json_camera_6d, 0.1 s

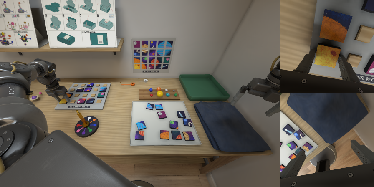R 462 58 436, 0 73 68, 88 33 -35, 110. L -580 53 791, 0 73 68, 100 -1 1, 56. Base. Head 29 43. Camera 610, 0 -73 -68
{"right": {"position": [0.462, 0.058, 0.436], "rotation": [0.478, -0.599, 0.642, 0.878, 0.326, -0.350], "gripper": 0.110}, "left": {"position": [-0.580, 0.053, 0.791], "rotation": [-0.012, -0.680, 0.733, 1.000, -0.010, 0.007], "gripper": 0.056}, "base": [0.000, 0.000, 0.000], "head": [0.498, 0.751]}

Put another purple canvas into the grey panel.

{"right": {"position": [0.462, 0.058, 0.436], "rotation": [0.478, -0.599, 0.642, 0.878, 0.327, -0.349], "gripper": 0.110}, "left": {"position": [-0.577, 0.033, 0.773], "rotation": [-0.021, -0.680, 0.733, 1.000, -0.016, 0.013], "gripper": 0.060}, "base": [0.000, 0.000, 0.000], "head": [0.498, 0.751]}
